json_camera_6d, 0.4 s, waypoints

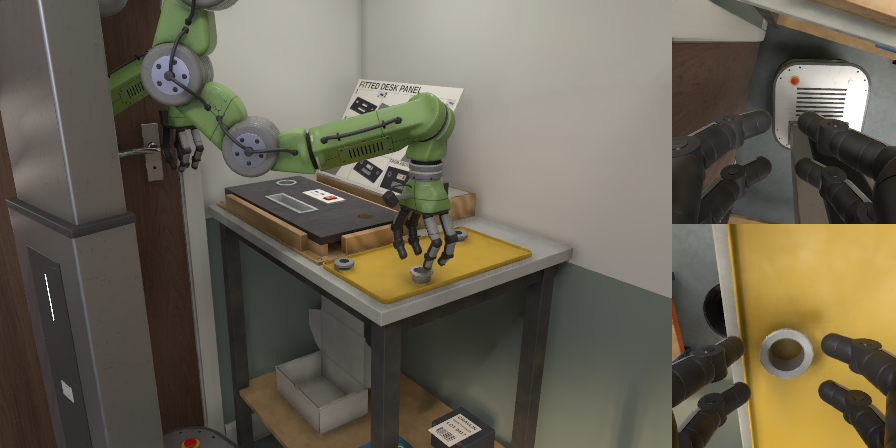R 162 59 1057, 1 95 32, -55 -26 79, 50, tips 18 -33 146, 18 33 146, -18 32 146, -18 -33 146. L -372 -147 1381, 1 95 32, 74 20 -64, 16, tips 18 16 146, 18 -16 147, -18 -16 147, -18 16 147. Base. Camera 448, -1 -95 -32
{"right": {"position": [0.162, 0.059, 1.057], "rotation": [-0.832, 0.186, -0.522, -0.554, -0.257, 0.792], "gripper": 0.050, "thumb": [0.018, -0.033, 0.146], "index": [0.018, 0.033, 0.146], "middle": [-0.018, 0.032, 0.146], "ring": [-0.018, -0.033, 0.146]}, "left": {"position": [-0.372, -0.147, 1.381], "rotation": [0.671, -0.243, 0.701, 0.742, 0.204, -0.639], "gripper": 0.016, "thumb": [0.018, 0.016, 0.146], "index": [0.018, -0.016, 0.147], "middle": [-0.018, -0.016, 0.147], "ring": [-0.018, 0.016, 0.147]}, "base": [0.000, 0.000, 0.000]}

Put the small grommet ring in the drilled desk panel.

{"right": {"position": [0.160, 0.076, 1.065], "rotation": [-0.832, 0.186, -0.522, -0.554, -0.257, 0.792], "gripper": 0.042, "thumb": [0.018, -0.029, 0.146], "index": [0.018, 0.028, 0.146], "middle": [-0.018, 0.027, 0.146], "ring": [-0.018, -0.028, 0.146]}, "left": {"position": [-0.372, -0.146, 1.382], "rotation": [0.671, -0.243, 0.701, 0.742, 0.204, -0.639], "gripper": 0.017, "thumb": [0.018, 0.016, 0.146], "index": [0.018, -0.016, 0.147], "middle": [-0.018, -0.016, 0.147], "ring": [-0.018, 0.017, 0.147]}, "base": [0.000, 0.000, 0.000]}
